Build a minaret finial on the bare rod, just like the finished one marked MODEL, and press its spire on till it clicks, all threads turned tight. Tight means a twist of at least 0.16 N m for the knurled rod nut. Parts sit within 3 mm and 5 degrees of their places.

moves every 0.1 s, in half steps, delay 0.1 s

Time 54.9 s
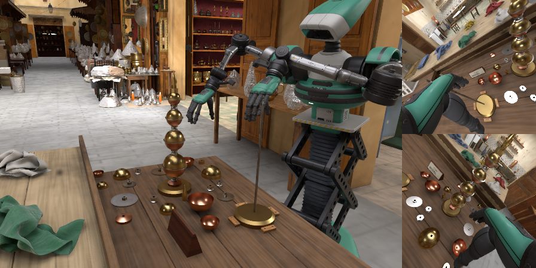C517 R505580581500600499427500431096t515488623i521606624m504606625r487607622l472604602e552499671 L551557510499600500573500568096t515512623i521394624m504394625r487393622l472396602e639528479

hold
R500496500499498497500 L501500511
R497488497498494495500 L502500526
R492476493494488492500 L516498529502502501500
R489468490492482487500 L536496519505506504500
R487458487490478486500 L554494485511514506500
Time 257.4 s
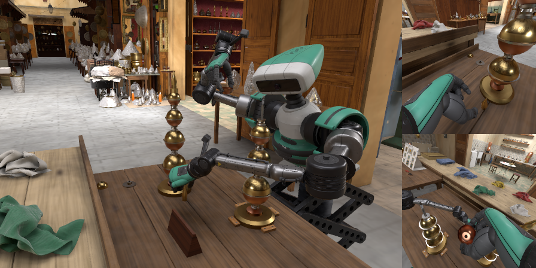C517 R525536517531591472433500426025t514518624i515573625m507545562r490543556l478542551e505553609 L486621500506582557599500490021t515479625i515428625m506457574r490460566l479461560e580577425

R549470402497472500500
R547472403497472500500
R543472408497474500500
R535478428497480500500
R525484449497486500500
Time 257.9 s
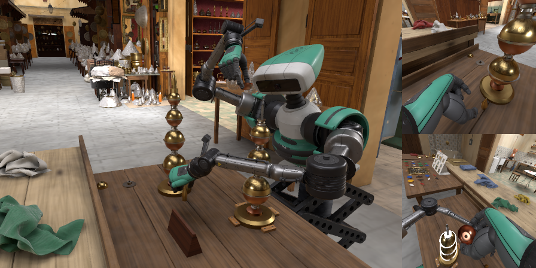C517 R537529492536591481453500412025t514518624i515573625m507545562r490543556l478542551e505544582 L486621500506582557599500490021t515479625i515428625m506457574r490460566l479461560e580577425

R512490476
R504496493500498500500
hold
hold
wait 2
R500498503
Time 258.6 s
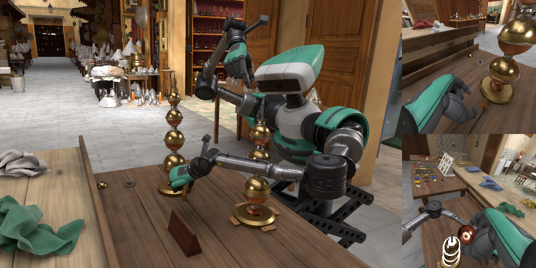C517 R540527487537591482458500409025t514518624i515573625m507545562r490543556l478542551e506542575 L486621500506582557599500490021t515479625i515428625m506457574r490460566l479461560e580577425

hold
R500498503
hold
R500498500
hold
R507500496
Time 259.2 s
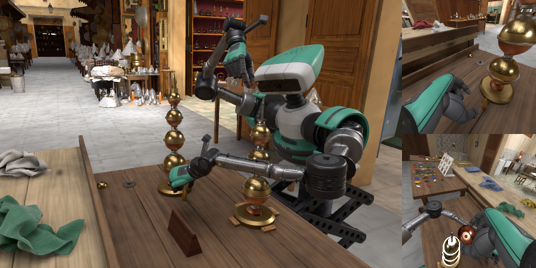C517 R540527487537591482457500409025t514518624i515573625m507545562r490543556l478542551e506542575 L486621500506582557599500490021t515479625i515428625m506457574r490460566l479461560e580577425

R523502488499500499500
R537504483
R542506480497500497500e506492489
R538510481
R524516490
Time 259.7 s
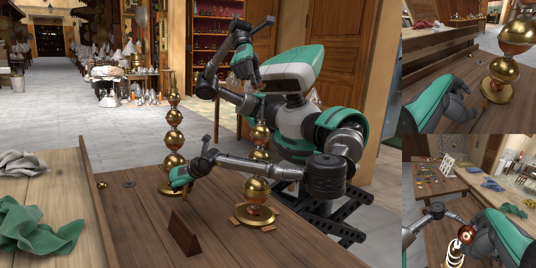C517 R546528484538590481458499409025t514518624i515573625m507545562r490543556l478542551e507541573 L486621500506582557599500490021t515479625i515428625m506457574r490460566l479461560e580577425

R510522496
R501524499
R501532501
R501548501
R500562500
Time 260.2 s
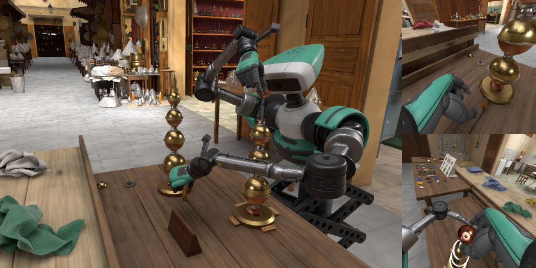C517 R549534482539590481458499409025t514518624i515573625m507545562r490543556l478542551e506544573 L486621500506582557599500490021t515479625i515428625m506457574r490460566l479461560e580577425

R500564500
R500556500
R501540501
R501524501
hold
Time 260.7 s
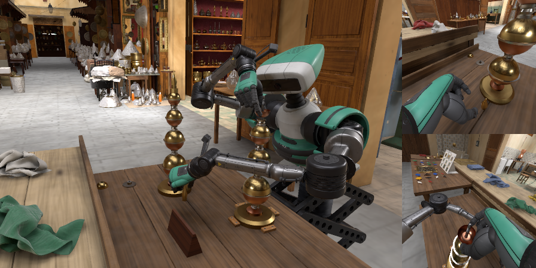C517 R549549482539590481458499409025t514518624i515573625m507545562r490543556l478542551e503553576 L486621500506582557599500490021t515479625i515428625m506457574r490460566l479461560e580577425

hold
hold
Rt502511498i502490499
Rt502504500i501499501m500500501
Rt501492502i500510502m500499505r500499502l500500501
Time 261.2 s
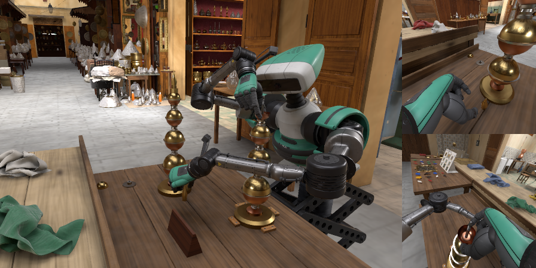C517 R549551482539590481458499409025t515519624i515573625m507545562r490543556l478542551e503554576 L486621500506582557599500490021t515479625i515428625m506457574r490460566l479461560e580577425

Rt500478501i499525500m500499506r500497503l500500503
Rt500475500i500529498m500498508r500497506l501497504
Rt500481498m499499507r500499507l501498506
Rt500488497i501509497m499500506l500499503
Rr500501503l500500502
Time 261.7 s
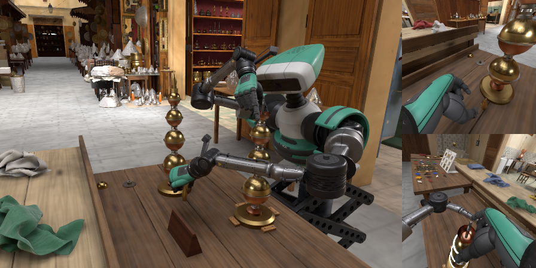C517 R549550482539590481458499409063t515494625i515602625m507543571r490540562l479539555e503553576 L486621500506582557599500490021t515479625i515428625m506457574r490460566l479461560e580577425

Ri500503499m500501501r500500502l500500502
hold
R494498503t500508502i500497501l500500502
R472490514t500514501i500489501e497500520
R451482527t500515500i500488501e495504537
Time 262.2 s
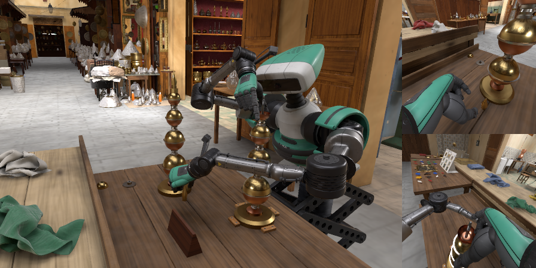C517 R549550482539590481458499409069t515490623i515604624m506544574r490540566l478540559e502554576 L486621500506582557599500490021t515479625i515428625m506457574r490460566l479461560e580577425

R444482543t500512494i500489496
R448490556t500511488i500490489
R451498573500502500500t501511484i501488482
R454502587500504500500t501509488i501490486
R454506595500506500500t501511493i501490493
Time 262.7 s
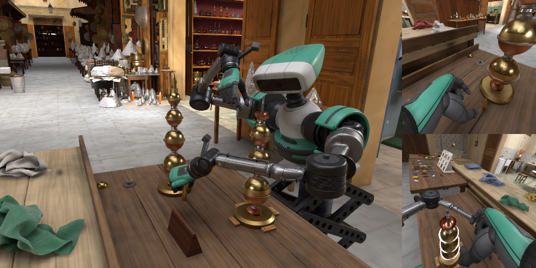C517 R535547495539590480457499410035t516512613i516581615m506544574r490540566l478540559e501557590 L486621500506582557599500490021t515479625i515428625m506457574r490460566l479461560e580577425

R454508598500506500500t499503500i499500501e515524596
R456508599501506501500t500508498i501493498m500500498r500500498l501500499
R454508598501504501500t500502499i500496499m501500500r499500500l501500500
R453510597500504500500t501502499i501495499m500500501r500500501
R453516597501506499500t501500500m500500501r500500501
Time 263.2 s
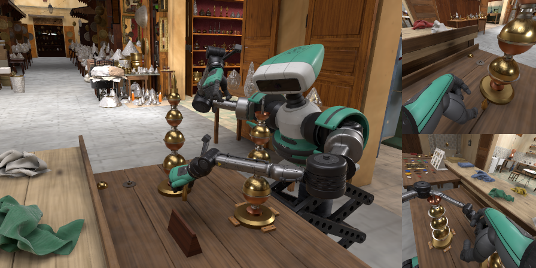C517 R523549521537590477452498412019t516523606i517571607m506544573r490540565l479540559e505565615 L486621500506582557599500490021t515479625i515428625m506457574r490460566l479461560e580577425

R451522595501506499500t500499500
R449526592501504501500t500505498i501494498m500500498r500500498l500500499
R446534587501504501500t500501500i499500500m500499500r499500500l500499500
R446540581501506499500i499501501m500500501r500500501e579492577
R444548577501506499500m500500501r500500501l500500501
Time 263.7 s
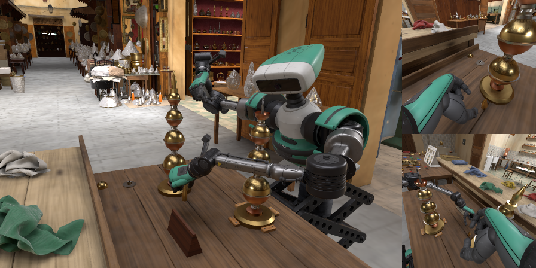C517 R509556545536590475448498415014t517526605i517566606m506543573r490540565l479539559e521571638 L486621500506582557599500490021t515479625i515428625m506457574r490460566l479461560e580577425

R441554571500506500500i500501500
R435562560500506500500
R431564550501506501500
R425564539501506501500
R421564529499506501500
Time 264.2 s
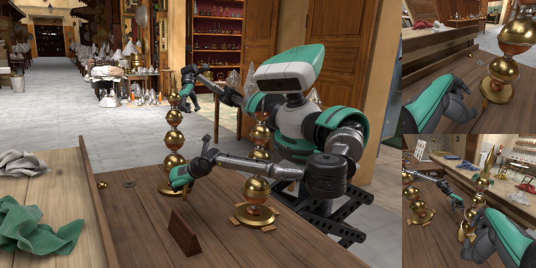C517 R492571563536589473443498418017t517524606i517569607m506543574r490540566l479539560e539565652 L486621500506582557599500490021t515479625i515428625m506457574r490460566l479461560e580577425

R415564518499506501500
R414562508501506501500
R415564495501506501500
R418566487500508500500
R421568481500508500500
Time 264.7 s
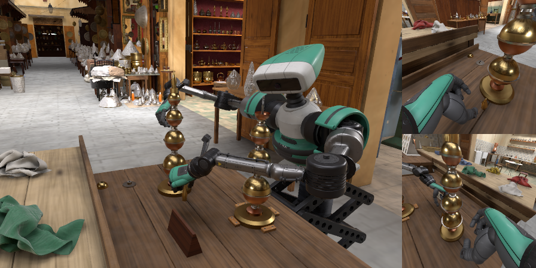C517 R467590566535589471438498421017t517524606i517569607m506543574r490540566l479539560e529575645 L486621500506582557599500490021t515479625i515428625m506457574r490460566l479461560e580577425

R423568475500506503500e456540457
R426570467500506503500e454534452
R429570464500506503500
R430572460500508500500
R433570457500508500500
